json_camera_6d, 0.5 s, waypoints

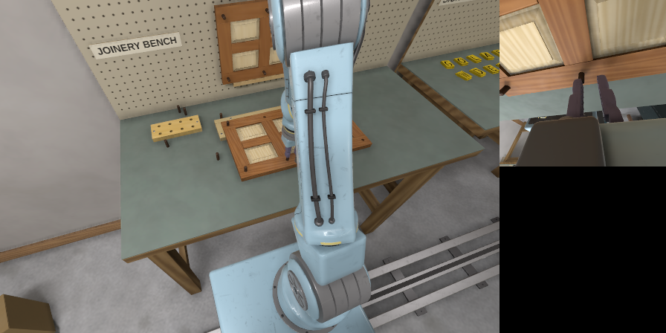R 124 -42 757, -1 59 81, 95 -25 19, 20. Base. Camera 634, 0 -59 -80
{"arm": {"position": [0.124, -0.042, 0.757], "rotation": [-0.316, -0.766, 0.560, 0.949, -0.251, 0.192], "gripper": 0.020}, "base": [0.000, 0.000, 0.000]}

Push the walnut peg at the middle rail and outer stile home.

{"arm": {"position": [0.124, -0.039, 0.762], "rotation": [-0.316, -0.763, 0.563, 0.949, -0.249, 0.195], "gripper": 0.020}, "base": [0.000, 0.000, 0.000]}
